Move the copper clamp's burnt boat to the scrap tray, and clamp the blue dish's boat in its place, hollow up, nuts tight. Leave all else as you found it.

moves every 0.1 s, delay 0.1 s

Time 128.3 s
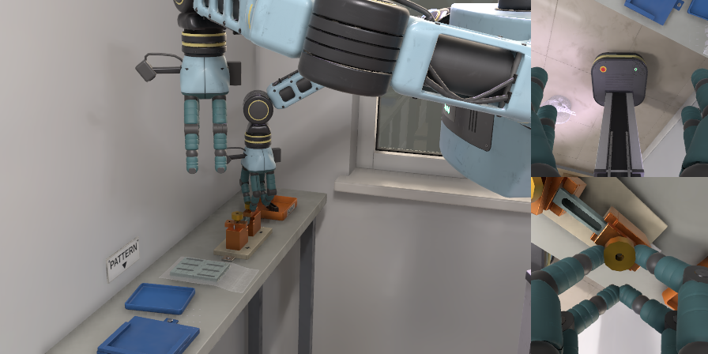C518 R495631621500600500488500599018t519483631i519517631m481505627r481495627e562539616 L476562483500600500493500600112t519566631i519434631m481434631r481566631e518517419

R498499486500581500500
R496499487500581501500
R493499488500581501500
R493499491500570501500t500511496i500482493m500491495r500509495
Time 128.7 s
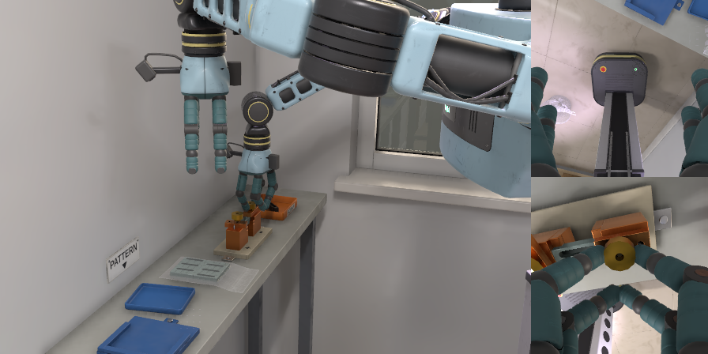C518 R493631617500600500576500565018t519483631i519517631m481505627r481495627e562539616 L476562483500600500493500600112t519566631i519434631m481434631r481566631e518517419

R494498494500551500500t500499500i500499500m500501500r500501500
R499498497500517500500t500498500i500502500m500502500r500498500
R504499501500478500500t500496500i500504500m500504500r500496500
R508499504500446500500t500494500i500506500m500510502r500489502
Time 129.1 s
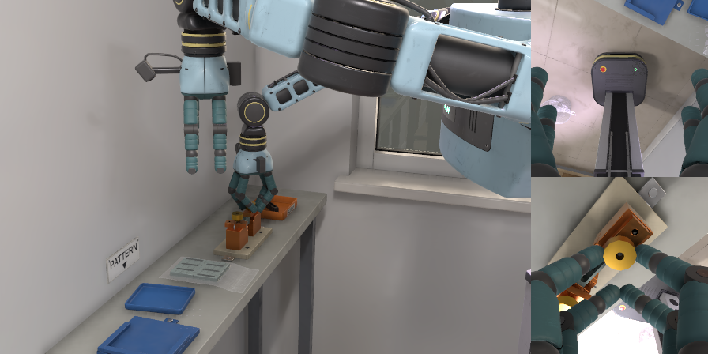C518 R492631617500600500589500546024t518480631i519520632m481508627r481492627e561540616 L476562483500600500493500600112t519566631i519434631m481434631r481566631e518517419

R510499508500428500500i500506499m500512503r500487503
R509499510500421500500t500498500i500503499m500512503r500488503
R506499512500419500500m500508502r500492502
R503499512500418500500i500499500m500505501r500495501
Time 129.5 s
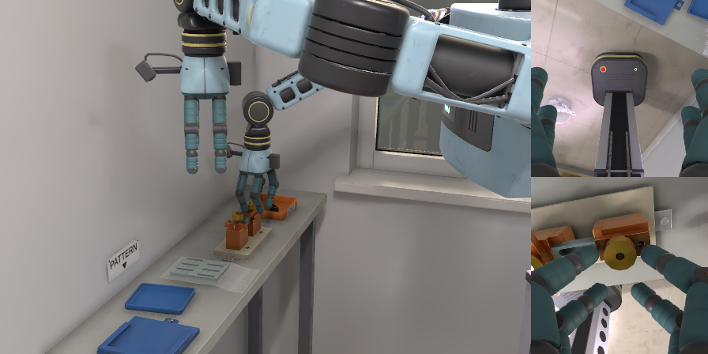C518 R495631620500600500518500598033t518476631i519525631m481521630r481479630e562539616 L476562483500600500493500600112t519566631i519434631m481434631r481566631e518517419

R500499512500418500500m500503501r500497501
R497499512500418500500
R494499511500418500500
R492499509500418500500m500501500r500499500e491505498
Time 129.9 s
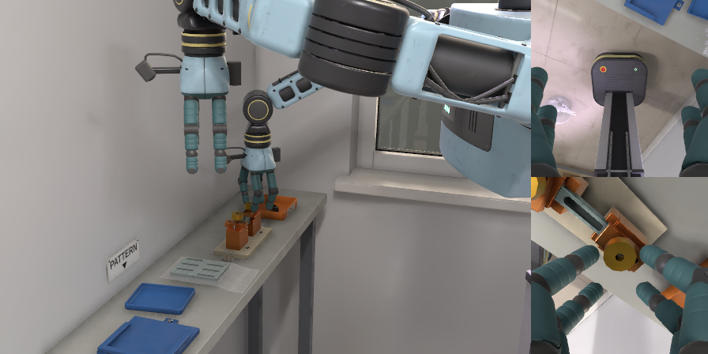C518 R494631624500600500443500582032t518476631i519524631m481523631r481477631e562540616 L476562483500600500493500600112t519566631i519434631m481434631r481566631e518517419

R491499506500418500500e489505497
R489498504500418500500
R489498501500418500500
R488499498500418500500
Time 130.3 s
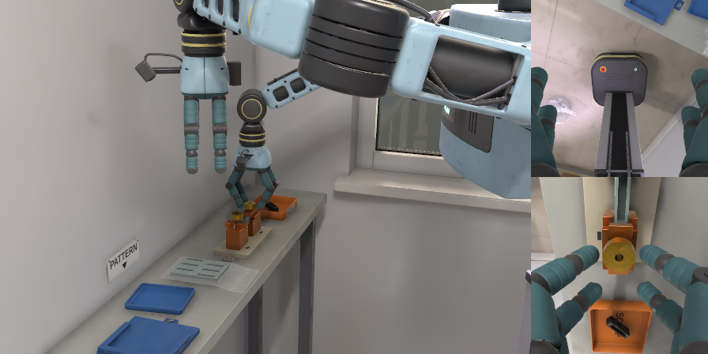C518 R490631625500600500400500507032t518476631i519524631m481524631r481476631e559541615 L476562483500600500493500600112t519566631i519434631m481434631r481566631e518517419

R489499495500418500500
R490499492500418500500
R492499490500418500500
R494499488500418501500
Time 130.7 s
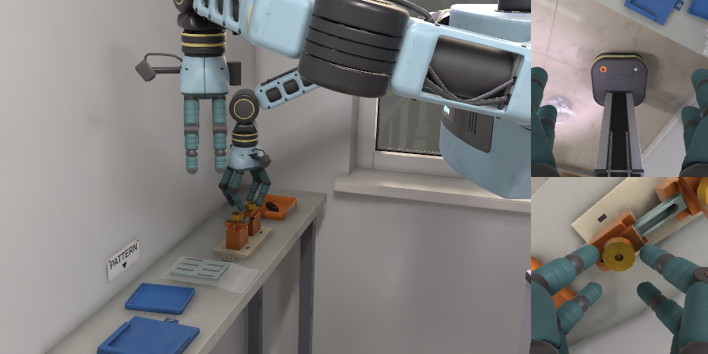C518 R486631623501600500441500419032t518476631i519524631m481524631r481476631e556543614 L476562483500600500493500600112t519566631i519434631m481434631r481566631e518517419

R496499487500418501500
R499499487500418501500
R502499486500418500500
R505499487500418500500
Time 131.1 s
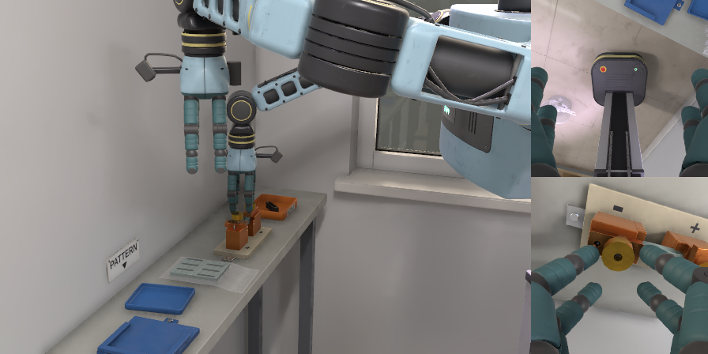C518 R486631620500600500526500403032t518476631i519524631m481524631r481476631e556544614 L476562483500600500493500600112t519566631i519434631m481434631r481566631e518517419

R508499488500418500500
R510499490500419501500t500505500i500490500m500495500r500510500
R512499492500419501500
R511499494500432501500t500505500i500495500m500495500r500505500
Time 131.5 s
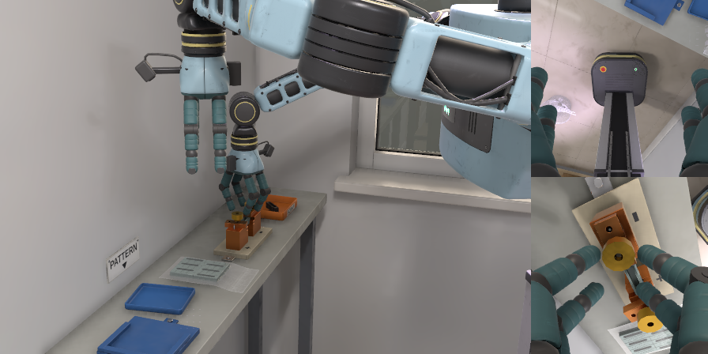C518 R488631616500600500591500459022t518480631i519518631m481520631r481483631e558543615 L476562483500600500493500600112t519566631i519434631m481434631r481566631e518517419

R508499497500455500500t500505500i500501500m500495500r500503500
Rt500499500i500501500m500495500r500502500
Rt500504498i500491497m500494498r500507498
Rt500512495i500478491m500483493r500518492
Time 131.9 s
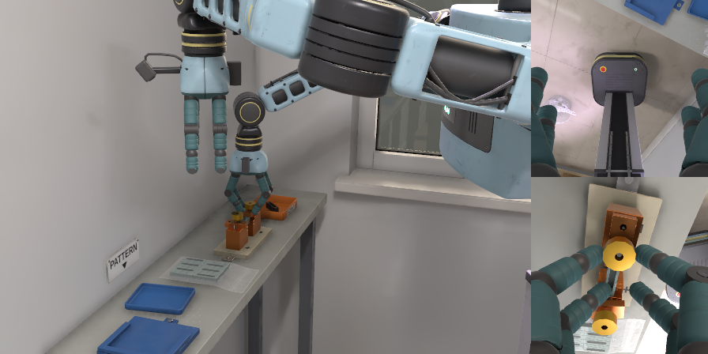C518 R490631616500600500599500487021t519481631i519518631m481514630r481488630e559542615 L476562483500600500493500600112t519566631i519434631m481434631r481566631e518517419

Rt500520491i500468484m500475486r500527485
R500498499500504500500t500524489i500463479m500473483r500528482
R497498500501524500500t500528485i500459472m500472479r500527479
R493498501501547500500t500528485i500458471m500471479r500528479e492503497
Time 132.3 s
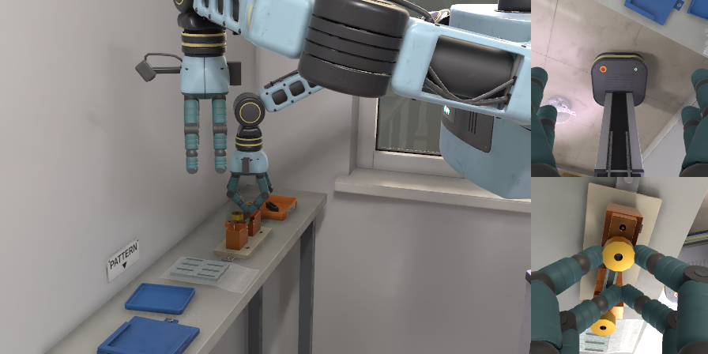C518 R489631616500600499598500481017t519482630i519516631m481506627r481497626e559542615 L476562483500600500493500600112t519566631i519434631m481434631r481566631e518517419

R491498503501566500500t500529485i500457470m500471478r500528478e490504496
R491498506501575501500e490502497
R492498508501578501500
R495498510501579501500
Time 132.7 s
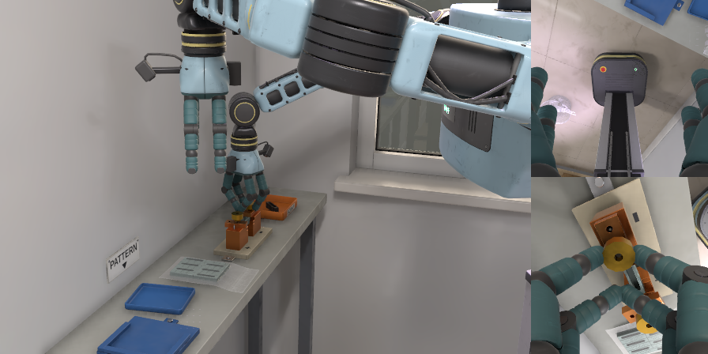C518 R486631618500600500550500413017t518483630i519516631m481506627r481497626e556543614 L476562483500600500493500600112t519566631i519434631m481434631r481566631e518517419

R497498511500580500500
R500498512500580500500
R503498512500580500500
R506498511501579500500
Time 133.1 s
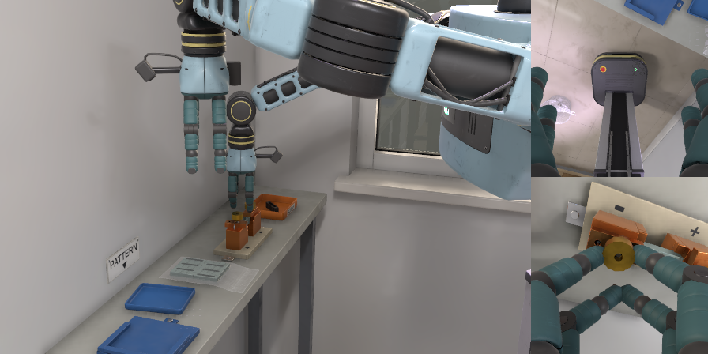C518 R486631622500600500476500403017t518483630i519516631m481506627r481497626e555543614 L476562483500600500493500600112t519566631i519434631m481434631r481566631e518517419

R508498510501579500500
R510498508500579500500
R512498506500580500500
R513498503500578500500
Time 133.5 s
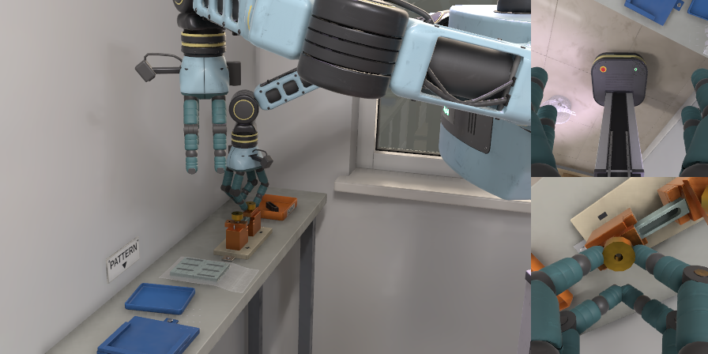C518 R488631625500600500406500465017t518483630i519516631m481506627r481497626e557543615 L476562483500600500493500600112t519566631i519434631m481434631r481566631e518517419

R512497501500567499500
R510497499500554499500
R509498498500543500500
R508498498500539500500
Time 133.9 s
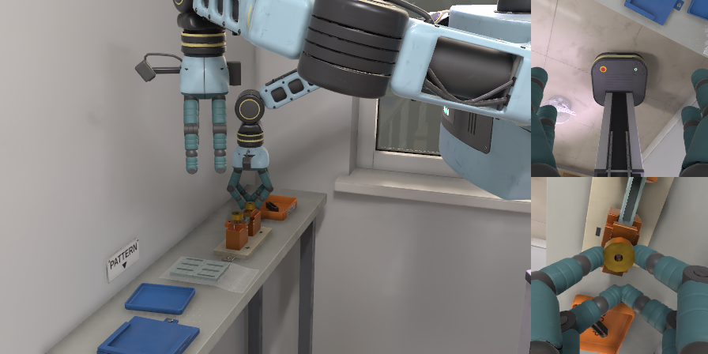C518 R491631625500600500402500519017t518483630i519516631m481506627r481497626e559541616 L476562483500600500493500600112t519566631i519434631m481434631r481566631e518517419

R508498497500537500500
R507498497500535500500
R506498497500529500500
R505498497500522500500
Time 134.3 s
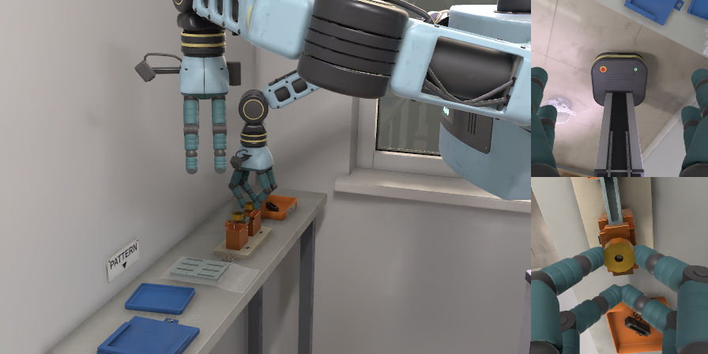C518 R493631625500600500416500555017t518483630i519516631m481506627r481497626e561540616 L476562483500600500493500600112t519566631i519434631m481434631r481566631e518517419

R500499499500493500500i500457468
hold
hold
hold
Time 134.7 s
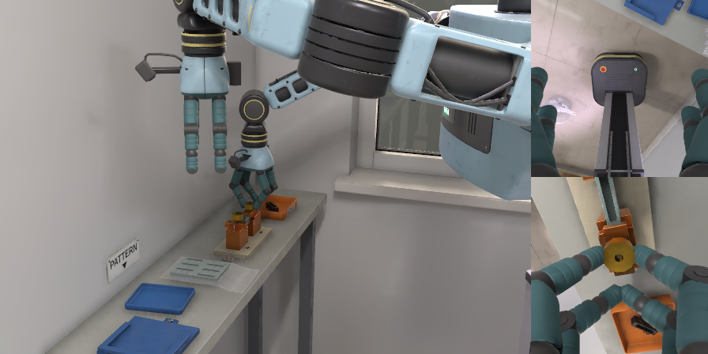C518 R492631625500600500413500550017t519483630i519516631m481506627r481497626e561541616 L476562483500600500493500600112t519566631i519434631m481434631r481566631e518517419

hold
R503498498500509500500
R504498497500519500500
R505498496500527500500
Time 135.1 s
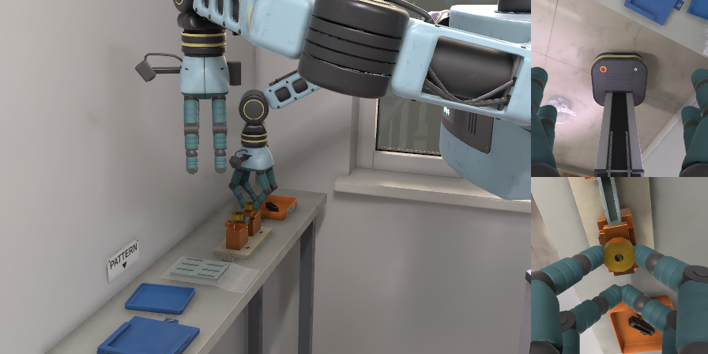C518 R493631625500600500419500559017t518483630i519516631m481506627r481497626e561540616 L476562483500600500493500600112t519566631i519434631m481434631r481566631e518517419

R506498496500530500500
R506497495500531500500
R505497495500530500500
R504497496500522500500
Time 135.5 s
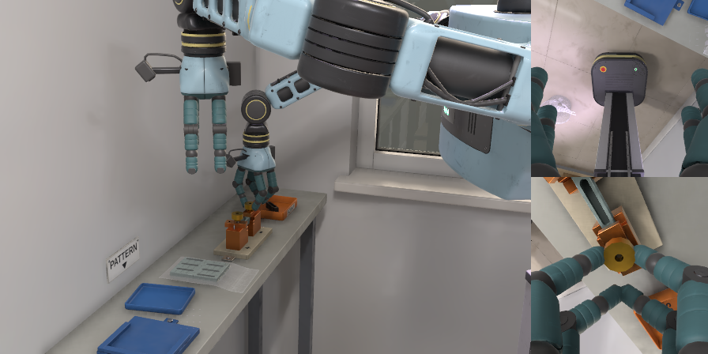C518 R494631624500600500440500580017t518483630i519516631m481506627r481497626e562540616 L476562483500600500493500600112t519566631i519434631m481434631r481566631e518517419

R503497497500513500500
hold
hold
hold
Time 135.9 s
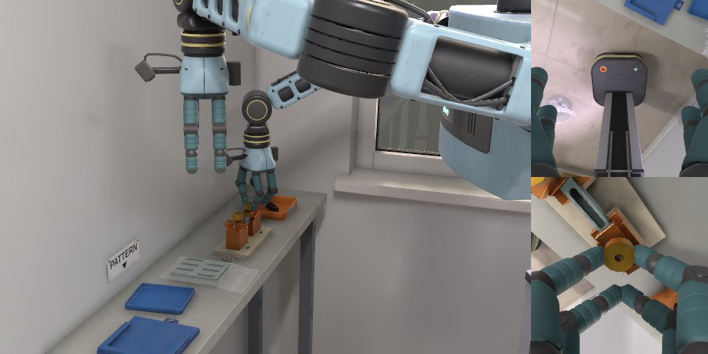C518 R494631623500600500449500586017t518483630i519516631m481506627r481497626e562539616 L476562483500600500493500600112t519566631i519434631m481434631r481566631e518517419

hold
R503498498500506501500
R503498497500513501500
R503497496500518500500
R503497496500519500500
